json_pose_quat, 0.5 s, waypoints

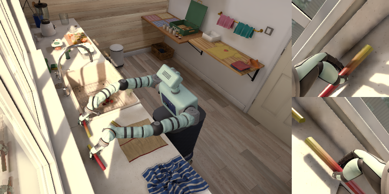R 782 -151 949, 0 0 -100, 100 -1 0, 16, tips 13 24 104, 17 53 106, 3 53 105. L 804 131 950, 9 1 -100, -99 -12 -9, 17, tips 13 -23 105, 18 -52 105, 4 -52 106. Base. Camera 921 822 2063, -42 -62 -67, -85 52 6
{"right": {"position": [0.782, -0.151, 0.949], "rotation": [0.000, 0.710, 0.704, 0.000], "gripper": 0.016, "thumb": [0.013, 0.024, 0.104], "index": [0.017, 0.053, 0.106], "middle": [0.003, 0.053, 0.105]}, "left": {"position": [0.804, 0.131, 0.950], "rotation": [0.032, -0.747, 0.664, -0.030], "gripper": 0.017, "thumb": [0.013, -0.023, 0.105], "index": [0.018, -0.052, 0.105], "middle": [0.004, -0.052, 0.106]}, "base": [0.000, 0.000, 0.000]}

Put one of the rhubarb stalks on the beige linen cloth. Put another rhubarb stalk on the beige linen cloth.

{"right": {"position": [0.669, -0.076, 0.968], "gripper": 0.002, "thumb": [0.014, 0.037, 0.101], "index": [0.017, 0.043, 0.103], "middle": [0.003, 0.048, 0.103]}, "left": {"position": [0.693, 0.219, 0.976], "rotation": [0.067, -0.717, 0.691, -0.066], "gripper": 0.002, "thumb": [0.014, -0.036, 0.101], "index": [0.018, -0.045, 0.102], "middle": [0.004, -0.046, 0.103]}}
